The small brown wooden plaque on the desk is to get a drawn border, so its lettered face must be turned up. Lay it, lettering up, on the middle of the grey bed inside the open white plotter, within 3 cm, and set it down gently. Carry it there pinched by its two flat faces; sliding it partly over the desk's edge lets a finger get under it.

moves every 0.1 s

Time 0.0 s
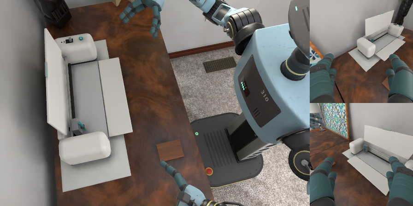C566 R486663400450539422416501554112t519434631i519566631m481566631r481434631e568695448 L501663260420546538545505589112t519566631i519434631m481434631r481566631e614654209

R501499500 L501499500
R501497500 L501497500
R501491500e500491500 L501491500e500491500
R501482500e500482500 L501482500e500481500
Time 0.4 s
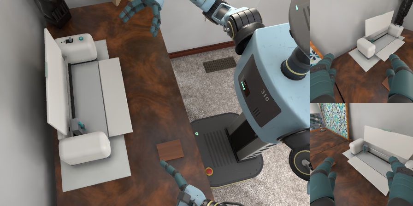C566 R486661400450539422416501554112t519434631i519566631m481566631r481434631e568694448 L501661260420546538545505589112t519566631i519434631m481434631r481566631e613653209

R501473500e500474500 L501474500e500475500
R502468500e498471501 L502469500e498476500
R501468500e498471502 L501468500e498477500
R501471500e499473501 L501471500e499476500
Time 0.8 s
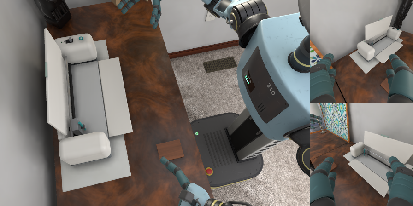C566 R486650400450539422416501554112t519434631i519566631m481566631r481434631e567684448 L501651260420546538545505589112t519566631i519434631m481434631r481566631e613644209

R501474500e500474500 L501473500e499475500
R501478500e502477499 L501478500e501473500
R501485500e503483498 L501485500e503476500
hold
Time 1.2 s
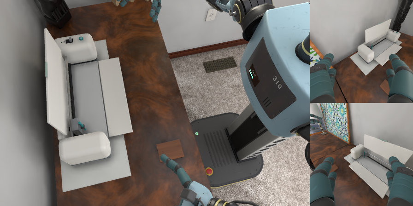C566 R486643400450539422416501554112t519434631i519566631m481566631r481434631e568675448 L501644260420546538545505589112t519566631i519434631m481434631r481566631e613635209

hold
hold
hold
hold
R500498497501499498500t500506500i500494500m500494500r500506500
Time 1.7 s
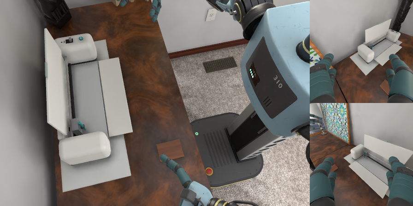C566 R486643400450539422416501554112t519434631i519566631m481566631r481434631e568675448 L501644260420546538545505589112t519566631i519434631m481434631r481566631e613634209

R497498492502498496500t500512500i500488500m500488500r500512500
R493497481504495491500t500511500i500489500m500489500r500511500
R490497470504493487500t500511499i500489499m500489499r500511499
R488499456501494483500t500511500i500489500m500489500r500511500
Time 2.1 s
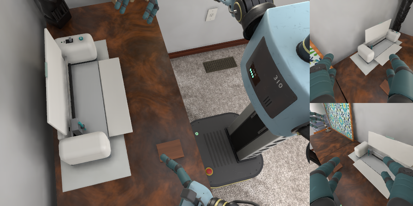C566 R483643392461548421413510549086t519449631i519552631m481552631r481448631e563666452 L501644260420546538545505589112t519566631i519434631m481434631r481566631e613634209

R487503446495496481500t500511500i500489500m500489500r500511500
R487510445487501481500t500503500i500496500m500496500r500504500e484460508 L502499500
R486517448481507483500t500511499i500483499m500483499r500517499e490477503
R487525454477512484500t500504500i500496500m500496500r500504500e497500499
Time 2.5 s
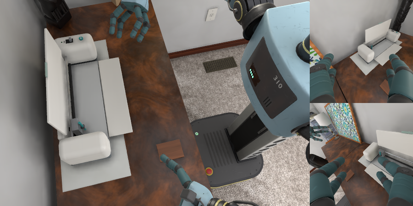C566 R477647373470542414420537547062t519461631i519539631m481539631r481461631e556651455 L501644260420546538545505589112t519566631i519434631m481434631r481566631e614633209

R489530459474514485500t500503500i500496500m500496500r500504500e499516495
R491533463473516485500t500498500i500503500m500503500r500497500e503527493
R494534466473516485500e504531491
R498535467473517485500e506534489
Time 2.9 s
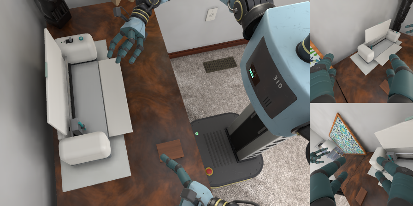C566 R472659359459520411438565543064t519460631i519540631m481540631r481460631e556658453 L501643260420546538545505589112t519566631i519434631m481434631r481566631e614633209

R501536468473516485500
R505537468473516485500
R508537467474516485500
R511539466475517484500
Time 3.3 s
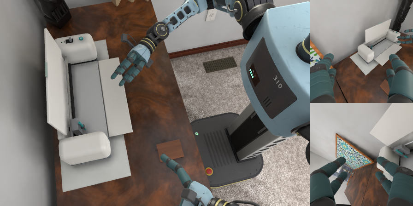C566 R473672348443499418459587528064t519460631i519540631m481540631r481460631e559672447 L501643260420546538545505589112t519566631i519434631m481434631r481566631e614634209

R513541464476517483500e502534474
R514544461478518481500e500537467
R515548457482519479500
R516550455488520477500
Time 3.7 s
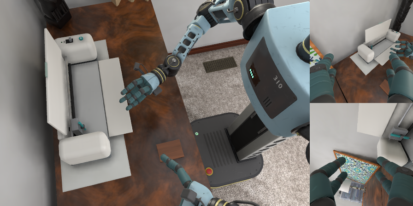C566 R476688334425494434484598509064t519460631i519540631m481540631r481460631e559685436 L501643260420546538545505589112t519566631i519434631m481434631r481566631e614634209

R517550454493521475500
R517547455499519473500
R517542457504517472500
R516536461508515470500
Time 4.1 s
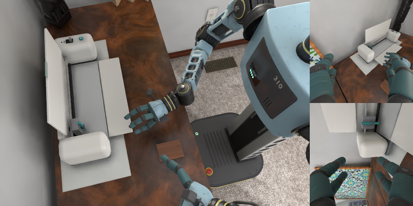C566 R481705318413519454519598506064t519460631i519540631m481540631r481460631e558697416 L501643260420546538545505589112t519566631i519434631m481434631r481566631e613634209

R516531465510513470500
R517525469511511469500
R518520472512510469500e498504439
R519516475512508469500
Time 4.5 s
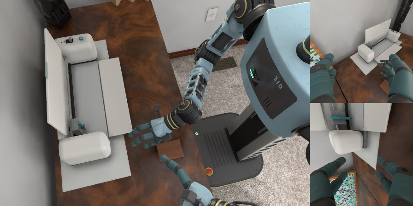C566 R486715306422556471555583512064t519460631i519540631m481540631r481460631e556701395 L501643260420546538545504589112t519566631i519434631m481434631r481566631e614634209

R519513477513507471500
R517510481512505475500
R514508485511504480500
R510505491508502486500
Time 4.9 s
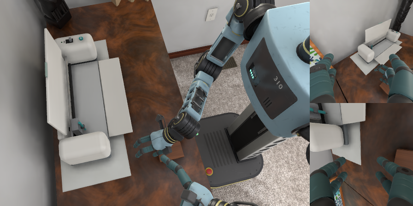C566 R492720299442580484578560517064t519460631i519540631m481540631r481460631e554699377 L501644259420546538545504589112t519566631i519434631m481434631r481566631e614634209

R507503495506501491500e492492483
R504501498
R502500500501500498500
hold
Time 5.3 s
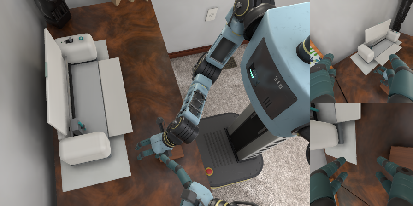C566 R494721298447584488581555519064t519460631i519540631m481540631r481460631e552697372 L501643260420546538545504589112t519566631i519434631m481434631r481566631e614634209

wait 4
R500499502
hold
hold
hold
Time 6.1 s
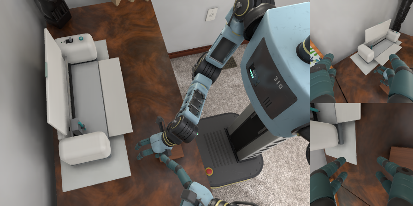C566 R494721298447584488581555519064t519460631i519540631m481540631r481460631e551697373 L501643260420546538545504589112t519566631i519434631m481434631r481566631e614634209

R498505501
R496511500
R493521500500500499500
R493527500500500498500
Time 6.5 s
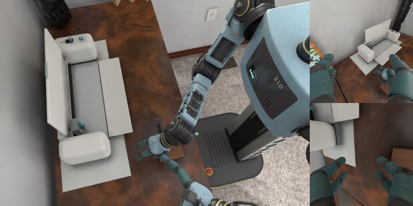C566 R492726298447584488582554519064t519460631i519540631m481540631r481460631e551697373 L501643260420546538545504589112t519566631i519434631m481434631r481566631e614634209

R498528501501500497500
R506523503
R515514505
R522505507499500501500
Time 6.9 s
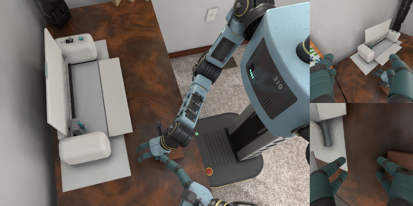C566 R494733299449585488583552520064t519460631i519540631m481540631r481460631e553697374 L501644260420546538545504589112t519566631i519434631m481434631r481566631e614633209

R529500509499500503500
R536500511499500504500
R539499511499500504500
R540499512499500504500e524509517
